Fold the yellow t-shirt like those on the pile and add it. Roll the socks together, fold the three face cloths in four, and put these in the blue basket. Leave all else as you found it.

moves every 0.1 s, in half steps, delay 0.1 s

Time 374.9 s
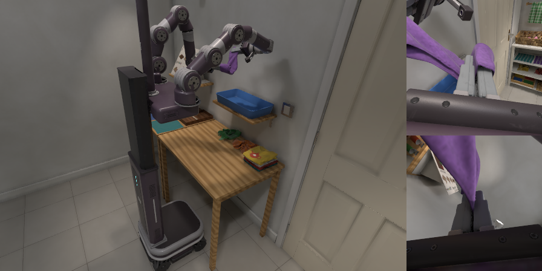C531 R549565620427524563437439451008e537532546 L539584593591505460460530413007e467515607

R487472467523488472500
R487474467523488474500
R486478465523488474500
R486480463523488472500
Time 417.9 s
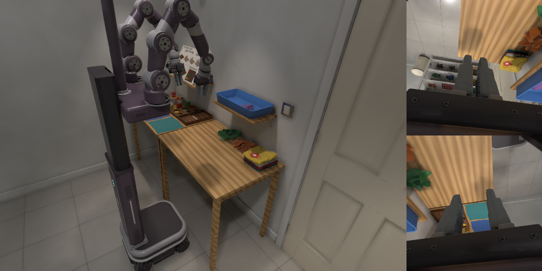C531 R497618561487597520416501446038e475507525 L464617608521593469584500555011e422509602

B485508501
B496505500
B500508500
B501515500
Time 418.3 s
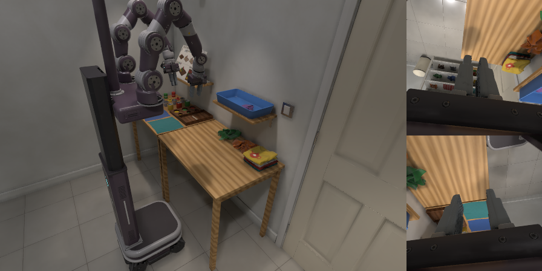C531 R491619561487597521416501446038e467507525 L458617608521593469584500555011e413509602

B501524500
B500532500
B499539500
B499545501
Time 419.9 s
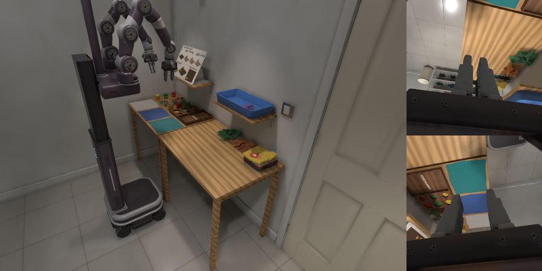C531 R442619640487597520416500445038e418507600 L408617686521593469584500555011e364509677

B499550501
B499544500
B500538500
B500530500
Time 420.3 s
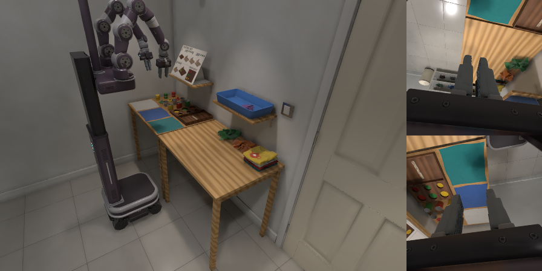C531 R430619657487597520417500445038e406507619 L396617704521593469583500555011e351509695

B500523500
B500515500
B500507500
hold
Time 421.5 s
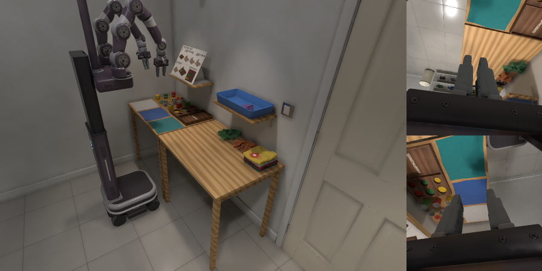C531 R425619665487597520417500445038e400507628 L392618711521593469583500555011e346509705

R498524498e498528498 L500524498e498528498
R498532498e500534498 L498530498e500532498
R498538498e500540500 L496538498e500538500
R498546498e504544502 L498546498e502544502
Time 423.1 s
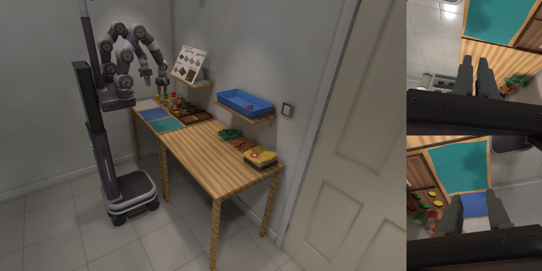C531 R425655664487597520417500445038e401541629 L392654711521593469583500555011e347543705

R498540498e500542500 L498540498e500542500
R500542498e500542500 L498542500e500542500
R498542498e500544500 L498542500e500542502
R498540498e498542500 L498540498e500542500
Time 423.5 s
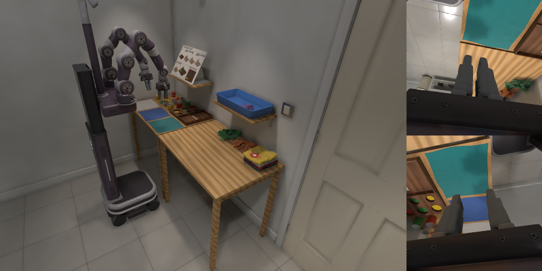C531 R425664664487597520417500445038e401550629 L392663711521593469583500555011e347553705

R498538500e500540500 L498538498e500540498
R498540498e502542502 L498540498e500542500
R498540498e500542500 L500540498e500542500
R500540498e498542498 L500538500e500542500
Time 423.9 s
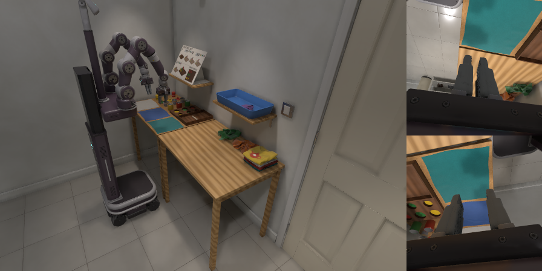C531 R425673664487597520417500445038e401559629 L392672711521593469583500555011e347562705

R500540500e500542500 L498540498e500542500
R498540500e500542500 L498542498e500542500
R498538498e498540500 L498538500e500542500
R498538498e500540500 L498538500e498540500
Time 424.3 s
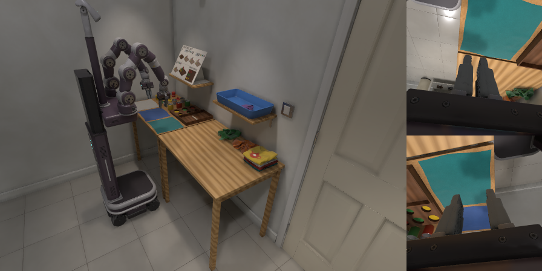C531 R425682665487597520417500445038e401568629 L392681711520593469583500555011e347571705

R498540498e500540500 L498538498e500540500
R498540498e500542500 L498538498e500540500
R498534498e496538496 L498534498e498540498
R498526500e491536495 L500528498e493536495
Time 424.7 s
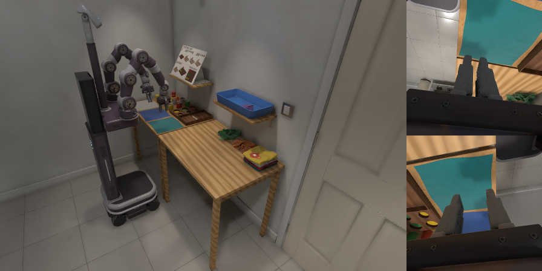C531 R425691664487597520417500445038e401577629 L392690711520593469583500555011e346580705

R498518500e494526497 L500520498e496526496
R500510498e498514498 L498510498e498514498
hold
hold
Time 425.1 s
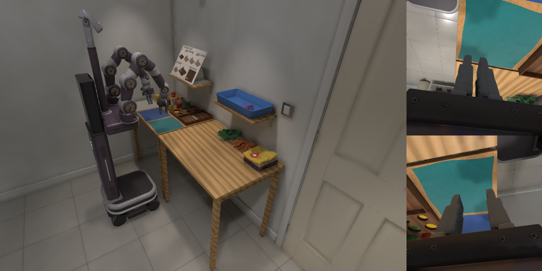C531 R425695664487597520417500445038e399583628 L392693711521593469583500555011e345585705

R507506511 L513508509502500502503
R519516528498500498496 L532516521506500503506
R537530549494500497500 L556530537509502505500
R551542563493502495500 L571544549513502509503
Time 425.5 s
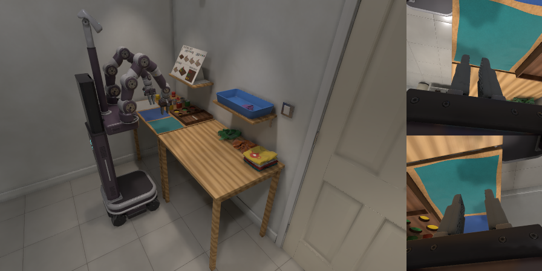C531 R428697668488597519417500445034e402585631 L396696714519594471584500555017e349587706

R555554567493502495500 L576554553515500509500
R550558561493500495496 L573560549515500509504
R548562554493500493500 L567564544517500508500
R545566548493502493500 L558566540517500506504
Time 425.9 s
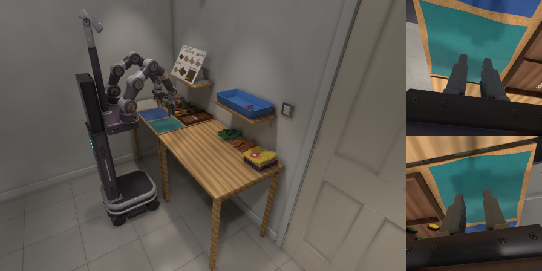C531 R440709682491599512416499445030e412596644 L413708726510598481584502554024e366598713

R544570542493502493500 L554568535517502506500
R544574536493502493500 L550574533517500506500
R539578530493502493500 L545580530515500505500
R535582525495500492497 L537582524511500505500
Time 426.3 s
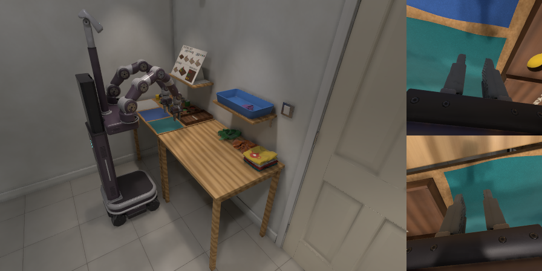C531 R450725691495600506416499446030e421611656 L425724734504600492584501554028e380613717

R526566516495500494497 L526566516508500503500
R515544509498500496500 L515544507
R506520503 L504522502504500498500
R500504498
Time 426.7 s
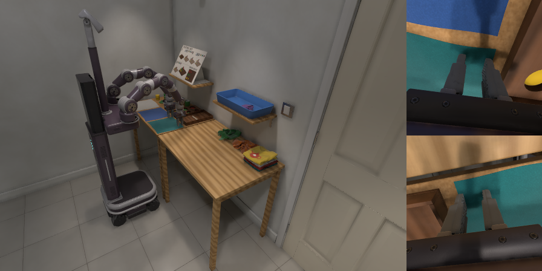C531 R455738695497600502416499446027e425626662 L430737737502600496584501553028e388627719

R498498498500500498500
hold
hold
hold
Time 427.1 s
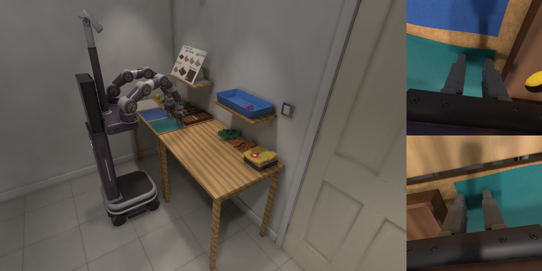C531 R455738695498600502416500446027e425626662 L430737737502600497585500553028e388627719

R500498498
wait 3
R498500498 L498500500
R498504498 L498502500
R498504500 L500502498
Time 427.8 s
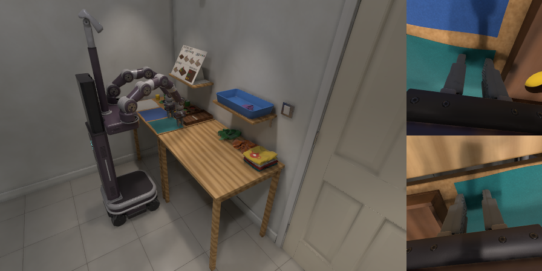C531 R455739694498600502416500446027e425626662 L430738737502600497584500553028e388627719

R500504500 L500502498
R500504498 L498502498
R498504498 L498504498
R496504498 L496504498
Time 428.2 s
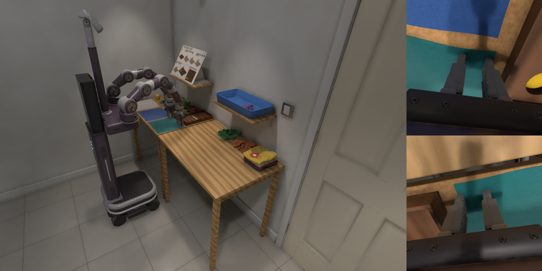C531 R455740695498600503416500446027e426628662 L430739737502600497584500554028e388628719

R494504497500500500496 L496504496500500500495
R491504495 L493504495
R491504495500500500494 L491504495500500502495
R491504495 L491502495
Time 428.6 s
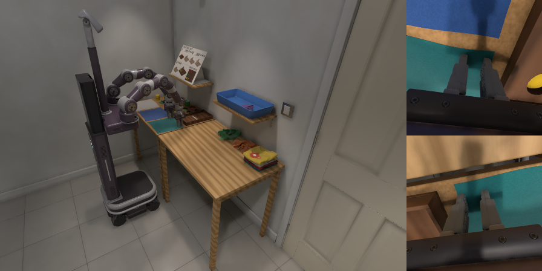C531 R454740694498600502416500446018e425627662 L429739736502600497584499553019e388628719

R493504495500500502496 L491502495498500500495
R491504495 L491504493
R491504495500500500496 L491504495500500500496
R489504493 L489504493
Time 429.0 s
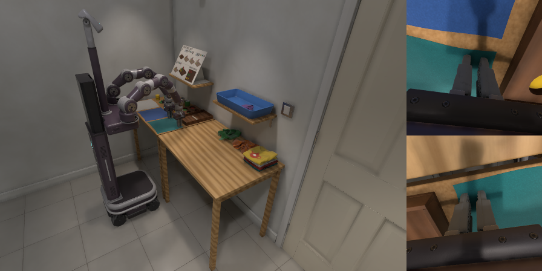C531 R453740694498600502416500446010e425627662 L428739736503600497585499553010e388627719

R491502493500500500495 L489502493498500502495
R491504493500500502500 L489502493498500502495
hold
L498504498
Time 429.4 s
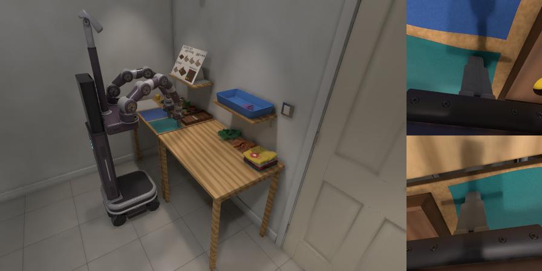C531 R453740693499600503416500446000e425626662 L427739735502600497585500553000e387627718

hold
hold
L496502498
hold
hold
hold
L498504498
R496502498
hold
R498504498 L496502498
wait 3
L498504498
hold
hold
L498502498
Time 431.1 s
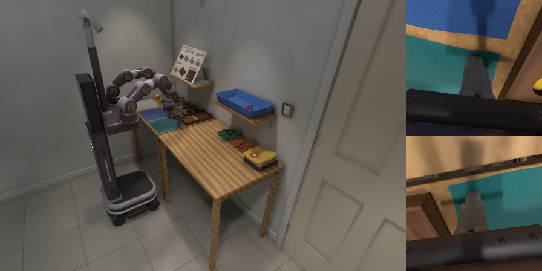C531 R453740693498600503416500446000e425626662 L427739735502600497585500553000e387627718

hold
hold
hold
hold
hold
L498504498
hold
hold
L496502498
hold
hold
hold
L498504498
hold
hold
hold
L498502498
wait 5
L498504498
hold
hold
L496502498
hold
hold
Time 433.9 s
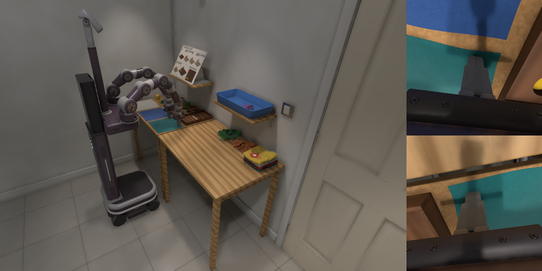C531 R453740693498600503416500446000e425626662 L427739735502600497585500553000e387627718

hold
L498504498
hold
hold
L498502498
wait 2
R496500498500500500506 L498500498500500500506
R496498498500500500516 L496498496500500500516
R496494496 L496494496
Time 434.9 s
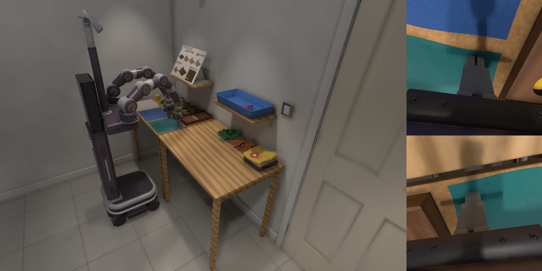C531 R452740693498600503416500446013e425626662 L427739735502600497585500553015e387627718

R493492495500500502527 L496492496500498500526
R491492493 L493494495
R487496493500500500515 L491496493500500500516
R487498493 L491498495
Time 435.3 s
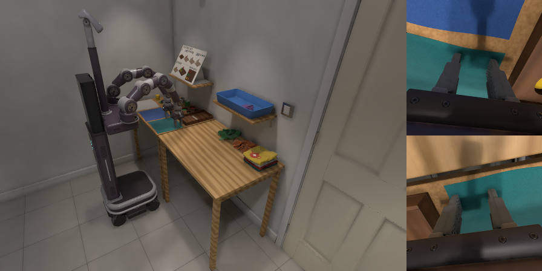C531 R451739692498600503416499446057e424625662 L426738734502600497584500554056e387625718

R491500493 L493500495
R493502495 L494502497
R496504498 L496504496
hold
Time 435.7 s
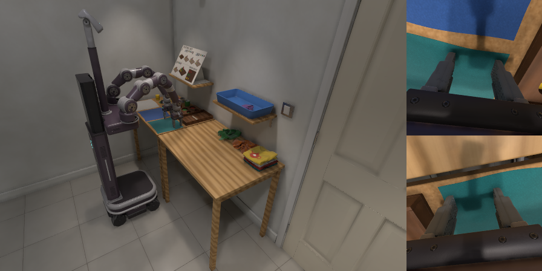C531 R449739691498600503416500446058e424624661 L425738734502600497584500554058e386625718

hold
hold
R498500498 L498500500
R498504498 L498502500
R500506498 L498504498
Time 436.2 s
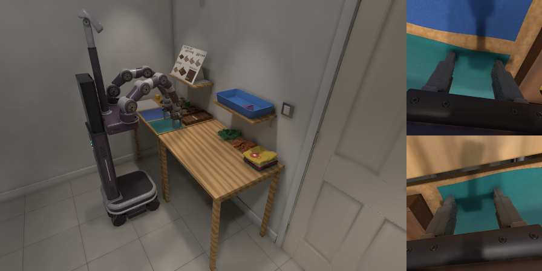C531 R449740691498600503416500446058e424624662 L425739734502600497584500554058e387625718

R500506498 L498506498
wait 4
L498504498
hold
R498506498502500500496 L498504498498500500496
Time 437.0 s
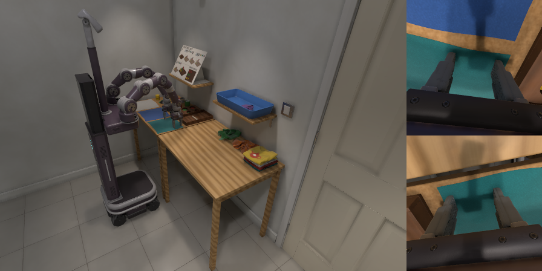C531 R449740691498600502416499446058e424625662 L425739733502600498584500554058e387626718

hold
R500506498500500500500
L498506498
R500504498500500500496 L498504498500500500496
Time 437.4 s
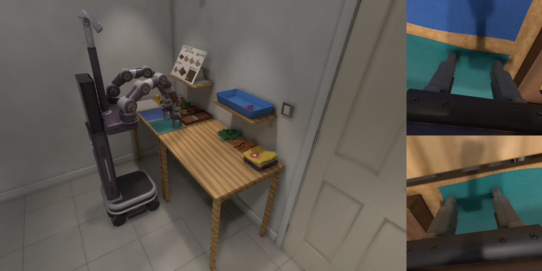C531 R449740691498600503416499446055e424624662 L425739734502600497584500554054e387625718

hold
hold
R498506498
R500506498502500500496 L498506498498500500496
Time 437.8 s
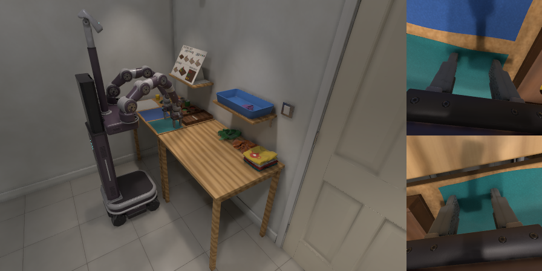C531 R449740691498600503416500446051e424624662 L425739733502600497584499554051e387625718

hold
R500506500500500500500 L498504498
L498504498500500502500
R500504498500500500496 L498504498500500502496
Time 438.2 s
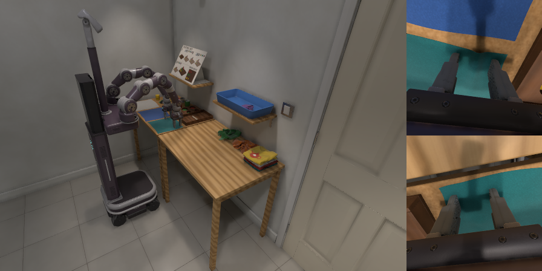C531 R449740691498600503416499446047e424625662 L425739733502600497584500554047e387626718

L498506498
R498506498
L498504498
R498506498500500500496 L498504498498500500495
hold
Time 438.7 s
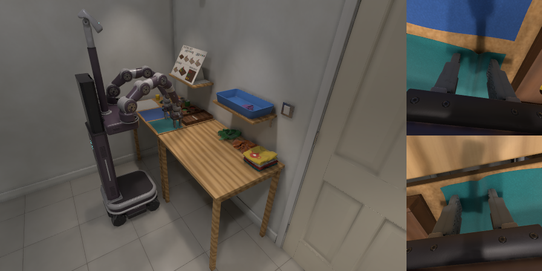C531 R449740691498600503416500446040e424625662 L425739734502600497584500554039e387626718

hold
R498504498
R498504498502500500495 L498506498500500500496
R498506498
R498506498500500500500 L496504498
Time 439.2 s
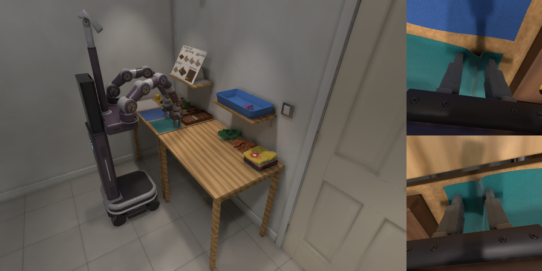C531 R449740691498600503416500446035e424624662 L425739734502600497584499554035e387625718

hold
R498506498500500500497 L498504498498500502497
hold
L498506498500500500500
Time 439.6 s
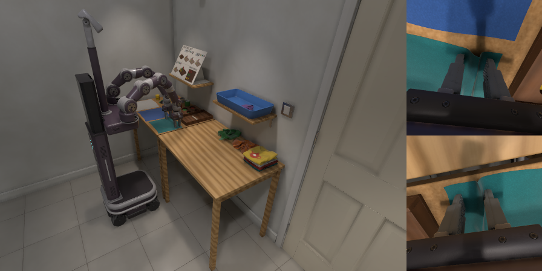C531 R449740691498600503416500447033e424624662 L425739734502600497584500554032e387626718

hold
hold
L498504498
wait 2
R500504498
hold
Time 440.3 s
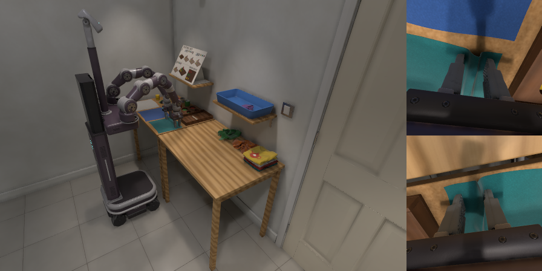C531 R449740691498600503416500446033e424624662 L425739734502600497584500554032e387626718

hold
R498506498
L498506498
hold
L498504498
hold
hold
hold
L498506498
R500504498
L498504498
R500506498
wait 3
L498506498
hold
hold
L498504498
hold
hold
R498504498
hold
R500506498 L498506498
hold
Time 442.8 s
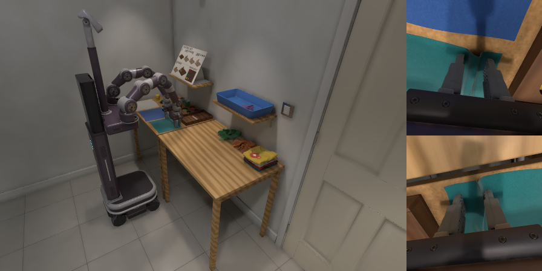C531 R449740691498600503416500446033e424624662 L425739734502600497584500554032e387626718

L498504498
hold
hold
hold
R500504498
L498506498
hold
R498506498 L498504498
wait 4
L498506498
hold
L498504498
R500504498500500500495 L498504498498500500495
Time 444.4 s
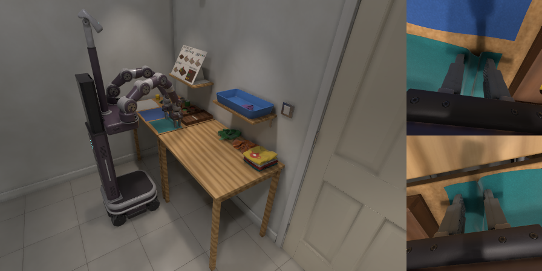C531 R449740691498600503416500446033e424624662 L425739734502600498584499554032e387626718

R500506498
hold
hold
R498504498502500500496 L498506498500500502496
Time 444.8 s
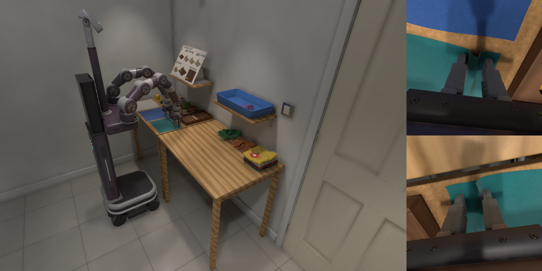C531 R449740691498600502416500447028e424624662 L425739734502600497584500554027e387626718

R498506498
L496504498
hold
R498506498500500500496 L498504498498500500496
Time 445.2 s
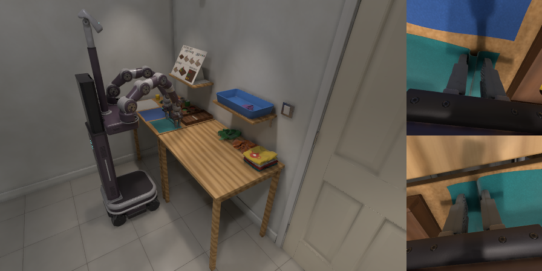C531 R449740691498600503416500447024e424624662 L425739734502600498584500554024e387626718

R498504498
R500504500 L496506498
hold
R500506500500500500496 L498504498500500500496
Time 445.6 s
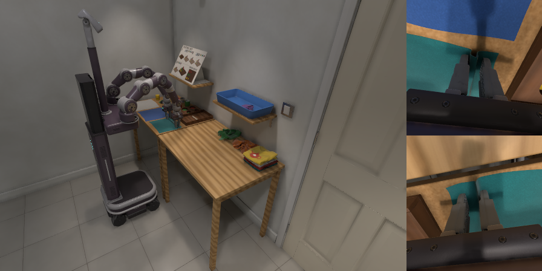C531 R449740691498600503415500447021e424624662 L425739734502600497584500554020e387626718

hold
hold
R500504500 L498506498
R500504500502500500496 L498506498498500500496
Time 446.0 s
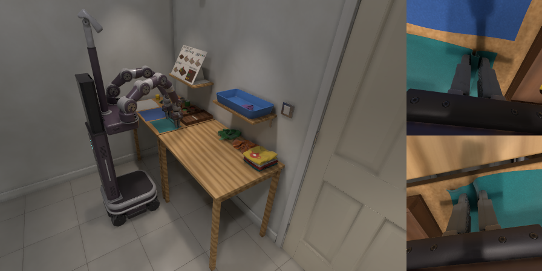C531 R449740691498600502415500447017e424625662 L425739734502600497584499554017e387626718

hold
R498506498 L498504498
hold
R498506498500500500496 L498504498500500502496
hold
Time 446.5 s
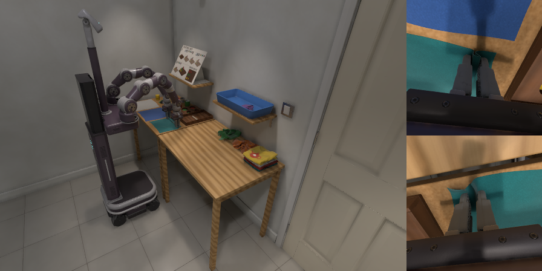C531 R449740691498600503415500447014e424624662 L425739734502600497584500554013e387626718

hold
R500504500 L496506498
R500504500500500502495 L496506498498500500495
R500506498500500500495 L496504498498500500495
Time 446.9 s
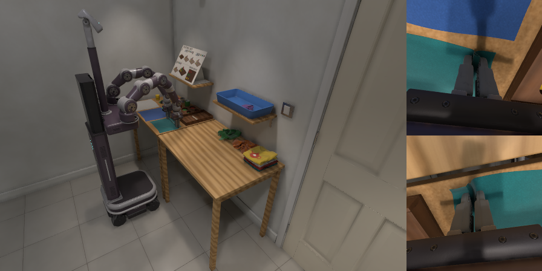C531 R449740691498600503415500447002e424624662 L425739734502600497584500554009e387626718

R498506498
hold
L496506498
hold
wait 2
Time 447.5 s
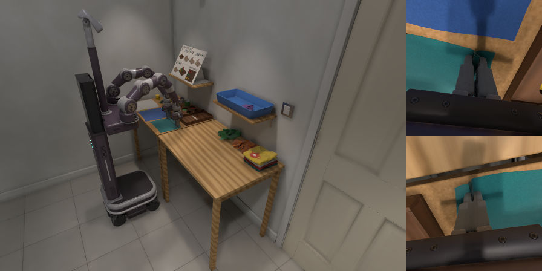C531 R449740691498600503415500447002e424624662 L425739734502600497584500554009e387626718

L496504498
hold
L496506498
R498504498
hold
R498506498 L496504498
hold
hold
L496506498
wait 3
L496504498
hold
hold
L496506498
R498504498
hold
R498506498
L496504498
hold
hold
L496506498
hold
hold
L496504498
hold
L496506498
hold
hold
L496504498
hold
L496506498
hold
R498504498
L496504498
R498506498
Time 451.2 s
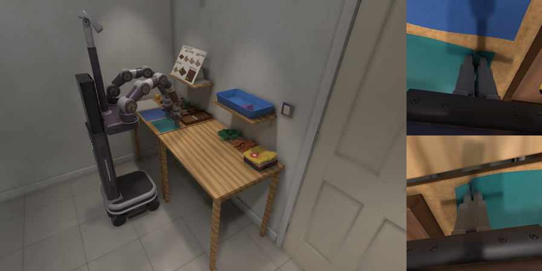C531 R449740691498600503415500447002e424624662 L425739734502600497584500554009e387626718

hold
L496506498
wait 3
L496504498
hold
hold
L496506498
hold
hold
R496496496 L494496497
R493486495 L491486495
R485470489 L485472489
R476460482502498500500 L474460484
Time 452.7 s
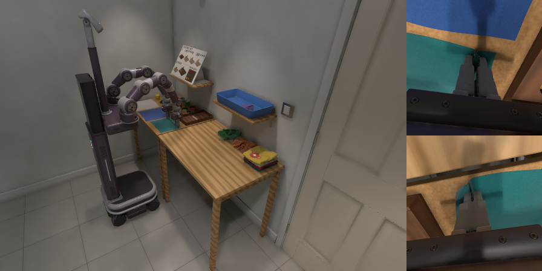C531 R449739691498600502415500447002e423623661 L425738733502600497584500554008e386624718

R468464477 L466462479
R463474474 L461472474
R459484474 L457484472
R457492472 L455492472
